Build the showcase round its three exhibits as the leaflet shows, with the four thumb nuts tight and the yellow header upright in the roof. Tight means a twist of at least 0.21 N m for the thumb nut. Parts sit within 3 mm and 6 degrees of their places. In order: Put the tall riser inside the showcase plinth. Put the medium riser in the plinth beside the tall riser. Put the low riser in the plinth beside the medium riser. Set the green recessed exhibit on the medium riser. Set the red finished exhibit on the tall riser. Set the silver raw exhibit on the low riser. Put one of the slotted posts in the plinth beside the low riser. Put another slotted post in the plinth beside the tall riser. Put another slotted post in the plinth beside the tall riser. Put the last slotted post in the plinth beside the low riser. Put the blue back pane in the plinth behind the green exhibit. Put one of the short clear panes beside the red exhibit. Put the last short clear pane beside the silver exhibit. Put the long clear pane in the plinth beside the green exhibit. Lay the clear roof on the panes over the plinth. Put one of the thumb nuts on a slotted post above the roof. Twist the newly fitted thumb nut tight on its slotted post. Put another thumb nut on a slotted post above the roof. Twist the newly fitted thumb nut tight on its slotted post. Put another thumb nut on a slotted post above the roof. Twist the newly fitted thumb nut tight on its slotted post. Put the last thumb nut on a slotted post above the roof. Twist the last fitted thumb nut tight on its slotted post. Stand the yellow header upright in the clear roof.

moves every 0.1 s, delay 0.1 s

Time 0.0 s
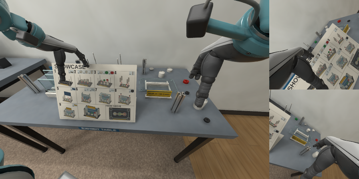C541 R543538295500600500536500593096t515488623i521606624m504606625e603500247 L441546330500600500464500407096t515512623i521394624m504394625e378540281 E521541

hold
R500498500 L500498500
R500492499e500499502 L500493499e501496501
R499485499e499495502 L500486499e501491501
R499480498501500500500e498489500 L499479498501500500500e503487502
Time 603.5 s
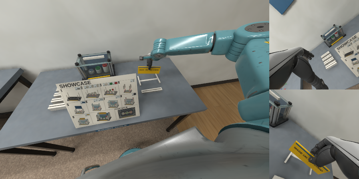C552 R526598379500600502502498600000t515539624i524553625m506553625e590532319 L382544283500600500534500406096t515512623i521394624m504394625e371545210 E480552

R484463521499508500500e473486508
R488470518499507500500e478488505
R491478513500505500500e482492504
R495488507e490495502
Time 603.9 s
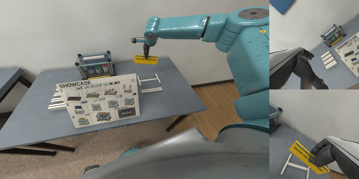C552 R520583387500600500513500599000t515539624i524553625m506553625e579525322 L382544283500600500535500406096t515512623i521394624m504394625e371544210 E480552

R498496502500501500500
hold
hold
B501500501
B508503509
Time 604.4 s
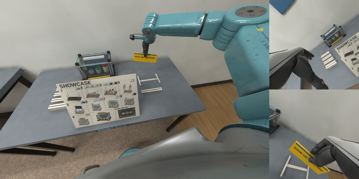C552 R519582388500600500515500599000t515539624i524553625m506553625e576524323 L382544283500600500535500406096t515512623i521394624m504394625e371544210 E480552

B519508523
R498501502 B533514538
B544519551
B551523560
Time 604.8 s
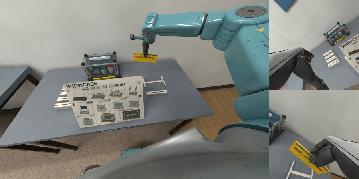C552 R519582389500600500515500599000t515539624i524553625m506553625e576524323 L382544283500600500535500406096t515512623i521394624m504394625e370545211 E480552

B553524564
B553524563
B548522558
B540518549
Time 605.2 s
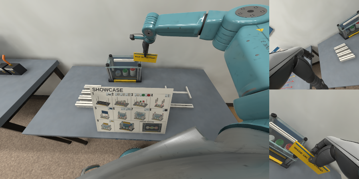C552 R520582388500600500515500599000t515539624i524553625m506553625e572524326 L382544283500600500535500406096t515512623i521394624m504394625e369544209 E480552

B530512536
B517507520
hold
hold
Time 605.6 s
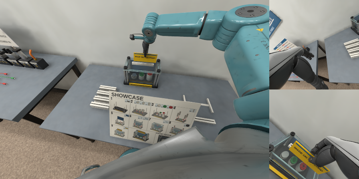C552 R520582388500600500515500599000t515539624i524553625m506553625e577524322 L382544283501600500534500406096t515512623i521394624m504394625e371544210 E480552

hold
hold
hold
hold
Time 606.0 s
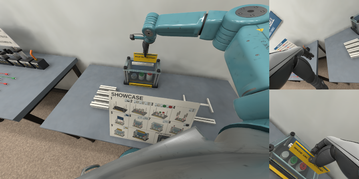C552 R520582388500600500515500599000t515539624i524553625m506553625e576524323 L382544283500600500535500406096t515512623i521394624m504394625e371545210 E480552

hold
hold
hold
R499506507
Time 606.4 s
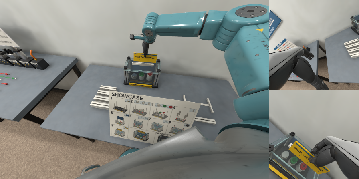C552 R520582388500600500515500599000t515539624i524553625m506553625e576524322 L382544283500600500535500406096t515512623i521394624m504394625e371544210 E480552

R498511513
R497516518
R496517520
R497516518
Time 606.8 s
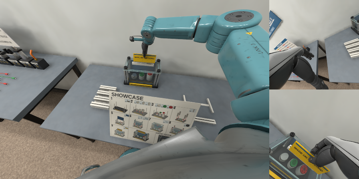C552 R519587394500600500515500599000t515539624i524553625m506553625e573527324 L382544283500600500535500406096t515512623i521394624m504394625e371544210 E480552

R498512514
R499507508
hold
hold
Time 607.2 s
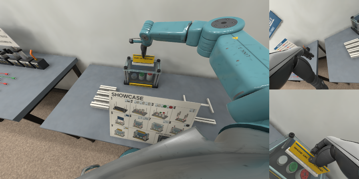C552 R518591399500600500515500599000t515539624i524553625m506553625e567531325 L382544283500600500535500406096t515512623i521394624m504394625e371544210 E480552

hold
hold
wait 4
R500501498504501499500
R500503497507501498500
